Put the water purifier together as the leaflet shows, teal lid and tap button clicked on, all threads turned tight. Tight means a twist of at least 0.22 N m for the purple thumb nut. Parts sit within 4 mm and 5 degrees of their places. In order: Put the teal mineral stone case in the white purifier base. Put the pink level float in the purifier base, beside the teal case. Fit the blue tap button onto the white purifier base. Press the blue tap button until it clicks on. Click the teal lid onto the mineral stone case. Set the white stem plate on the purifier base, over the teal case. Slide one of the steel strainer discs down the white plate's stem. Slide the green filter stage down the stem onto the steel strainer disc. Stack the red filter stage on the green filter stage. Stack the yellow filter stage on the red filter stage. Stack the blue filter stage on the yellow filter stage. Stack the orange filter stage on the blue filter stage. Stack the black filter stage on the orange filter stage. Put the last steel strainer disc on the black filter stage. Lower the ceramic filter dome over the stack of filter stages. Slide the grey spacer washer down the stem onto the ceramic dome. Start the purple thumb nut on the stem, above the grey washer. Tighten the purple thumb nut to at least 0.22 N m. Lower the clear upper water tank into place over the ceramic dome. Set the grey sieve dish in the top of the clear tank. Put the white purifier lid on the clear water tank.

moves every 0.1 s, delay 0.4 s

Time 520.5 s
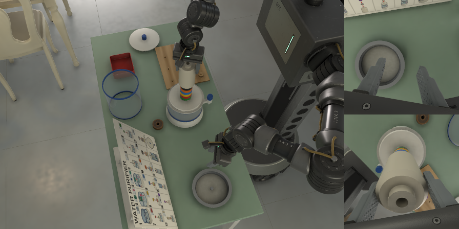C561 R515757445500600500402500519067e527669504 L535786363465594505514500599050e603702322

R501535501
R500530500499500500500
R500521500
R500514500e498507498
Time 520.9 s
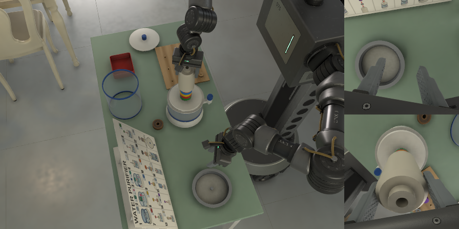C561 R515765445500600500402500519067e524674503 L535786363465594505514500599050e603702322

R501513500
R501515500
R500516501
R500515501
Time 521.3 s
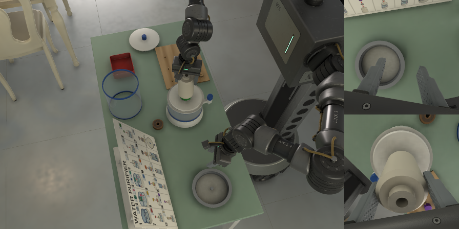C561 R514776445500600500402501519067e521682502 L535786363466594505514500599050e603702322

R500509500
hold
hold
hold
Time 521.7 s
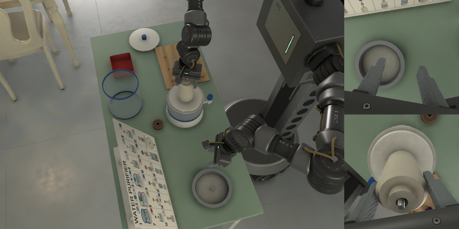C561 R515783445500600500402500519067e520686501 L535786363466594505514500599050e603702322

R500501500500499500513
hold
hold
hold
R500497500
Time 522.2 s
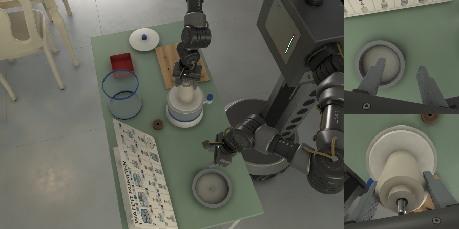C561 R515784445500600500402500519067e519688501 L535786363465594505514500599050e603702322

R501487501
R501476503499500500500
R502474514495500501500
R504480528491501501464e489484550
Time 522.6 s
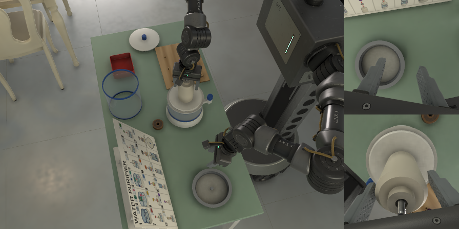C561 R514785445500600500402500518080e519688501 L535786363466594505514500599050e603702322

R506495541489500502500e485493564
R507508549489500502500e485504567
R508518551490500501500
R508520549491500501500
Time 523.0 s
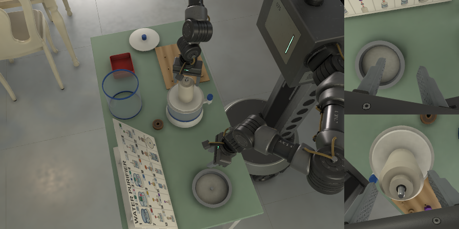C561 R515777446499600497402500518080e519683506 L535786363465594505514500599050e603702322

R508523549491500501500
R508523549491500501500
R508524550492500501500e505528567
R507525550492500502500e511530568
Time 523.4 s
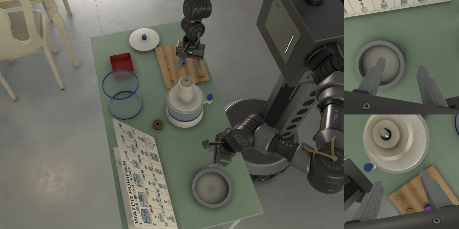C561 R518779465496598482402500519052e514683532 L535786364466594505514500599050e603702322

R508526548492500502500e518535571
R508527547492500501500e526538571
R508528547492500501500e536539573
R507527547492500502500e544536570
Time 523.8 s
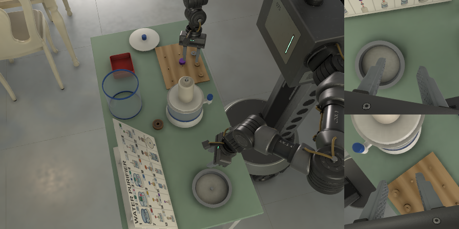C561 R521787482495596471402500519044e513694559 L535786363465594505514500599050e603702322

R507529547491500502500e552533566 Le500499500
R507530546491500502500e557529559
R507531545491500501500e559528550
R507530543491500502500
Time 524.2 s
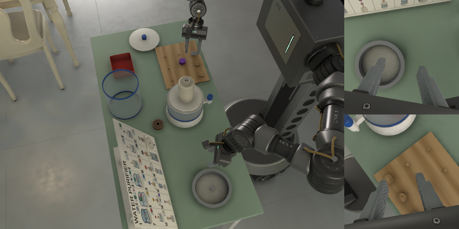C561 R524799504493591459402500519044e523709588 L535786363466594505514500599050e603702322

R506531538492500502500
R505530532493500502500
R503526523493499502500
R502521515494500501500
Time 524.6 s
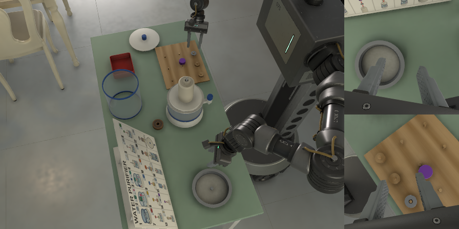C561 R527811523491585448402501519044e545722612 L535786364465594505514500599050e603702322

R501512507e505507502
R501505502499500500500
hold
hold
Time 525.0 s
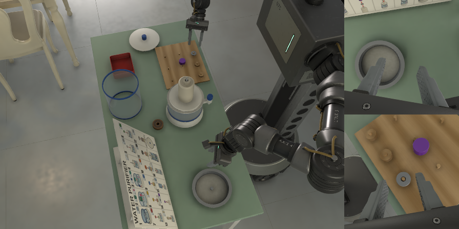C561 R529823536489579439402500518044e558726620 L535786364465594505514500599050e603702322

hold
hold
R498503492
R497507484
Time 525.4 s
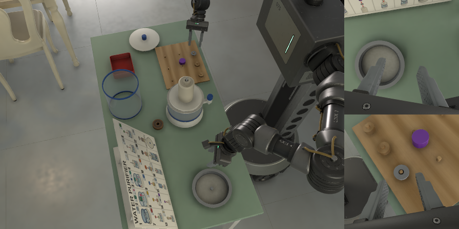C561 R530826538489577437402500518044e560728621 L535786364465594505514500599050e603702322

R497512481
R497514484500501501500
R498513490
R499510495
R501506498
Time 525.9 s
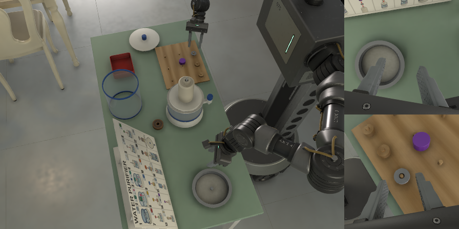C561 R529827535489577437402500518044e557730619 L535786364465594505514500599050e603702322

hold
hold
R500500500500500500473
hold
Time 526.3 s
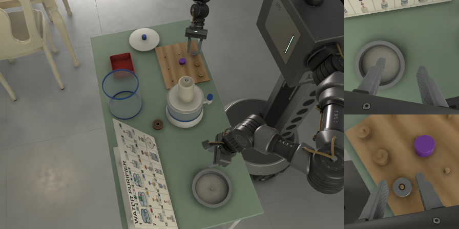C561 R528832530487577437402500519044e552734615 L535786363466594505514500599050e603702322

hold
hold
hold
hold
R500498500
